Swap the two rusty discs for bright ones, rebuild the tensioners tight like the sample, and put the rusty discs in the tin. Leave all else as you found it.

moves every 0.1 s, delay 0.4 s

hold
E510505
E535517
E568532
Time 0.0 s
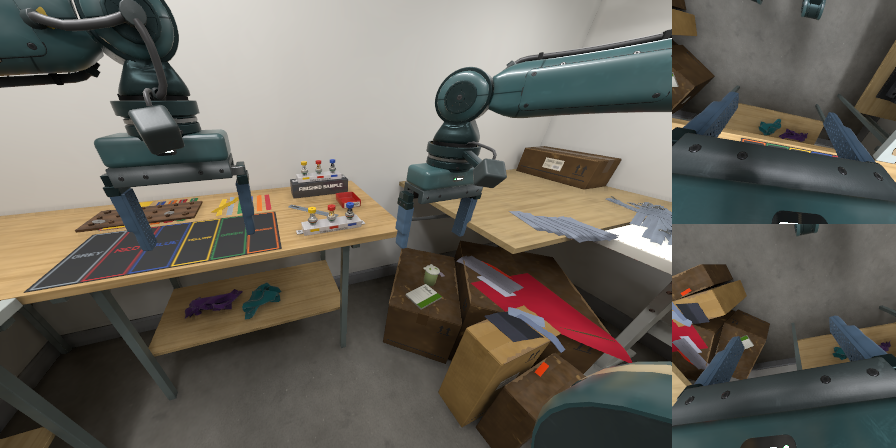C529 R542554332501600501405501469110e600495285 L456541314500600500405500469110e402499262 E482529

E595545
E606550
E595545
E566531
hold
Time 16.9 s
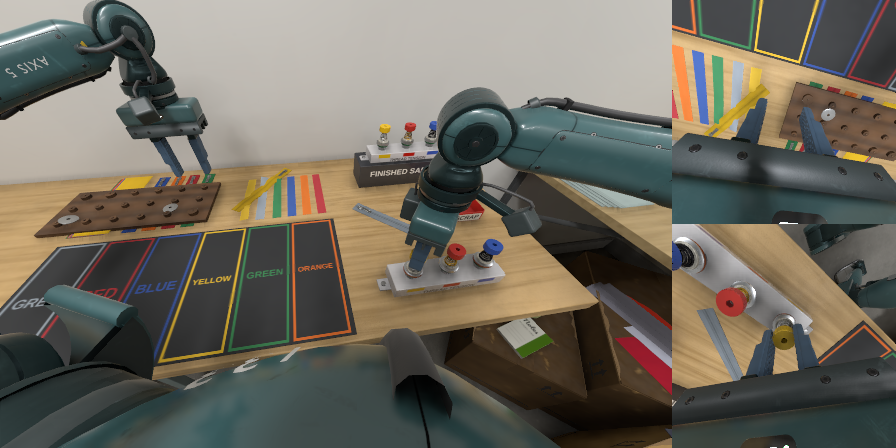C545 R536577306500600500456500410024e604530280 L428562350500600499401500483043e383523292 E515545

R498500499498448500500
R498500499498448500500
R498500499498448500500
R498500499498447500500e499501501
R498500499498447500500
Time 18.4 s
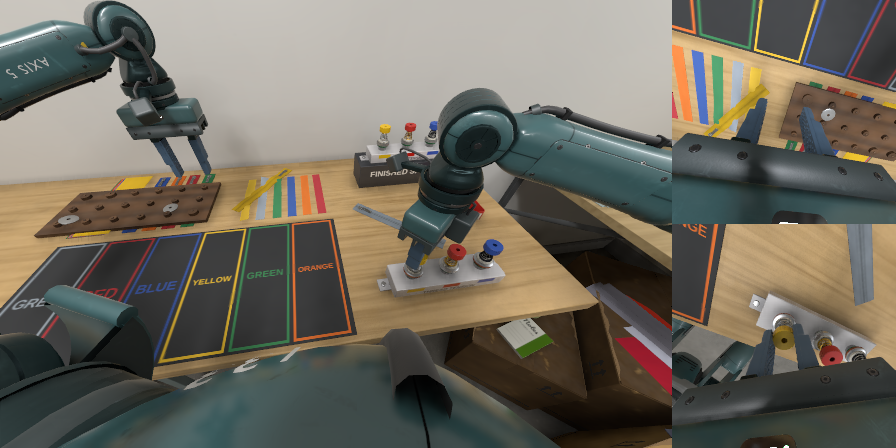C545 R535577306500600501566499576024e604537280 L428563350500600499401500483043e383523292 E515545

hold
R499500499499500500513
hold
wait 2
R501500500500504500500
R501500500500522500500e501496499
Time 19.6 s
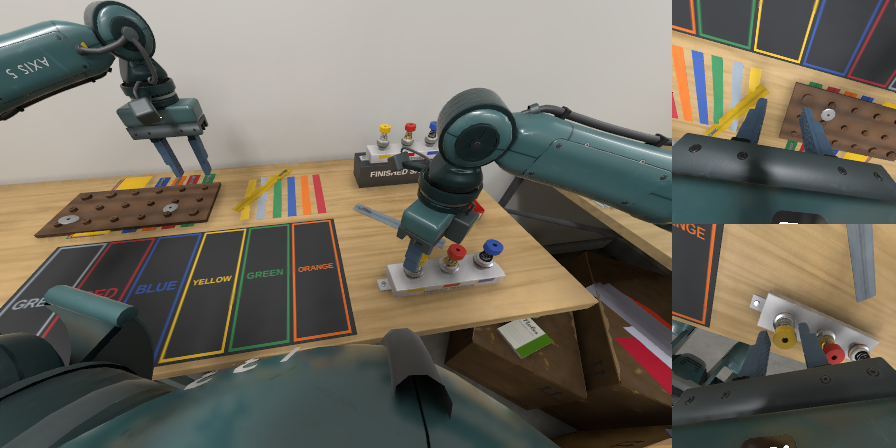C545 R535577306500600500572500569037e604537281 L428563350500600499401500483043e383523292 E515545

R500500500501552500500
R500500500500552500500
R500500500500552500500e501494499
R500500500501552500500
R500500500501552500500
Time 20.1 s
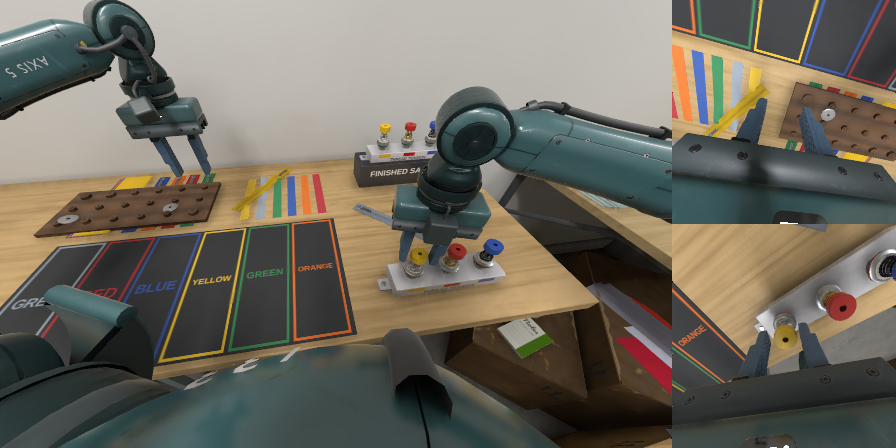C545 R535577306500600500595500470037e603534280 L428562350500600499401500483043e383523292 E515545

R500500500500552500500
R500500500500553500500e501495499
R500500500500553500500
R500500500501552500500
R500500500501552500500e500494499
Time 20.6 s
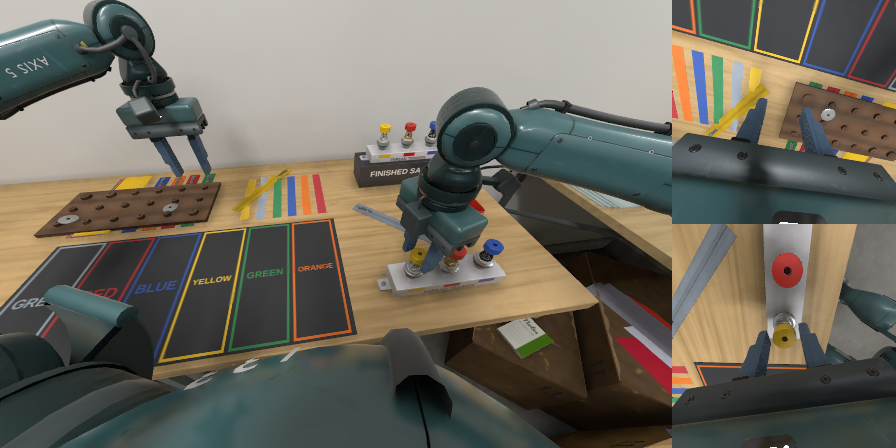C545 R535577306500600500528500404037e604532280 L428562350500600499401500483043e383523292 E515545

R500500499500552500500
R500500500500552500500
R500500500500552500500e499492499
R500500500501552500500
R500500500501552500500
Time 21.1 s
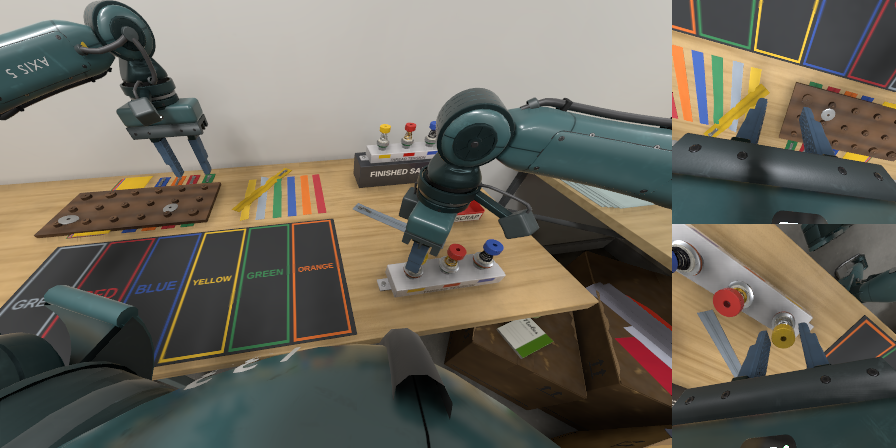C545 R535577306500600500436500424037e604530280 L428563350500600499401500483043e383523292 E515545

R500500500501552500500
R500500500500552500500
R500500500500552500500e500491498
R500500500501552500500
R500499500501552500500
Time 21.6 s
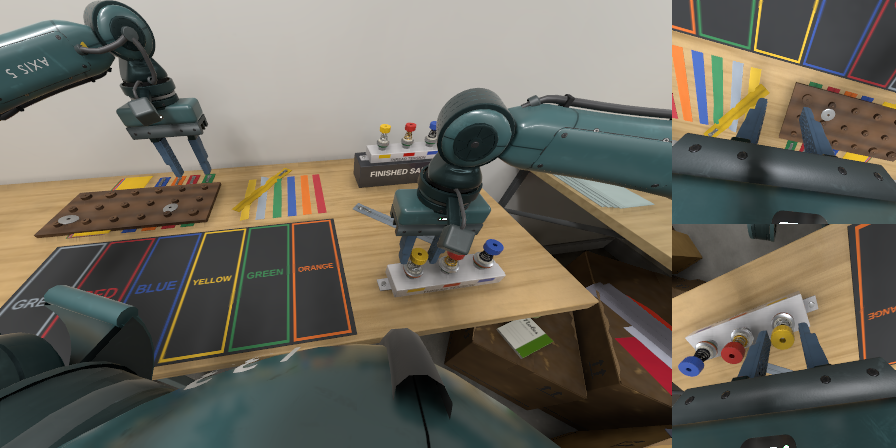C545 R535577306500600500401500511037e604526279 L428563350500600499401500483043e383523292 E515545

R500500500501552500500
R500500500501549500500
R500500499500531500500
hold
hold
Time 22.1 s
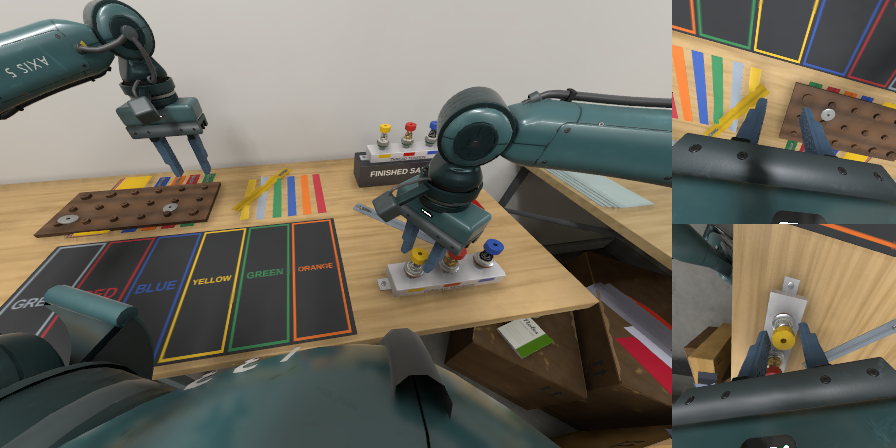C545 R535577306500600500445500584037e604522278 L428562350500600499401500483043e383523292 E515545

R500500500500500500463
hold
hold
hold
R500500500500496500500
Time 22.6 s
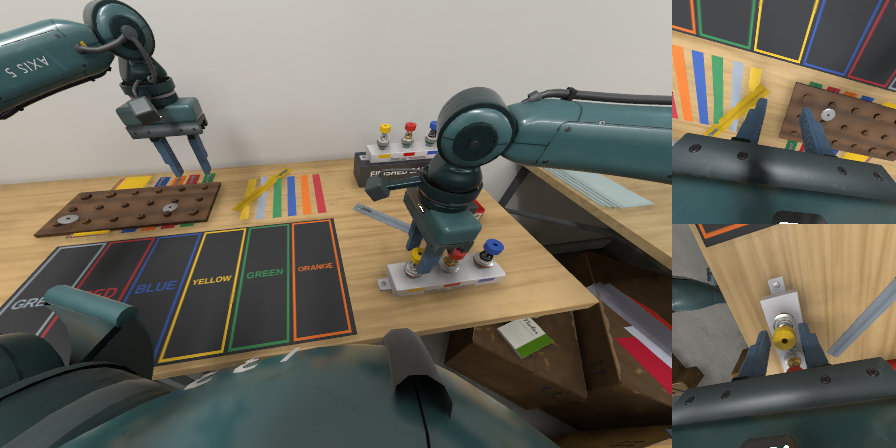C545 R535577306500600500489500599037e604521278 L428562350500600499401500483043e383523292 E515545

R500500500500478500500e500499500
R500500500500459500500
R500500500499450500500
R500500500499448500500
R500500501499448500500
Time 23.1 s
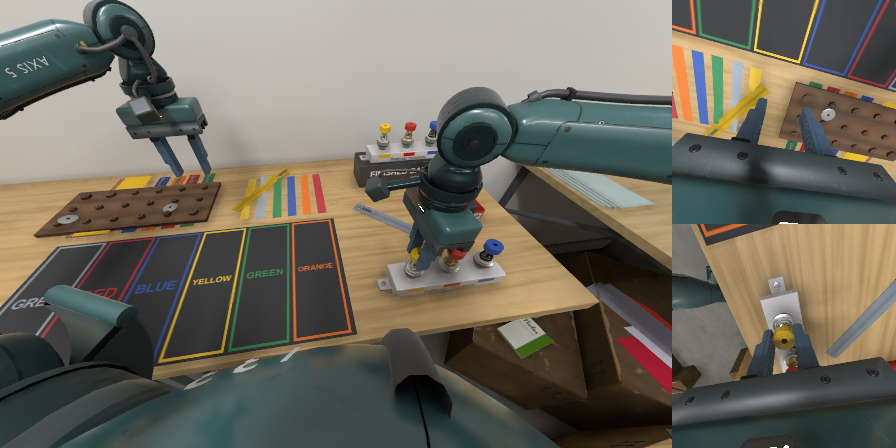C545 R535577306500600500483500599024e604521278 L428562350500600499401500483043e383523292 E515545

R500500501499448500500
R500500501499448500500e499503501
R499500501499447500500
R499500501499447500500 L500500500
R499500501499448500500
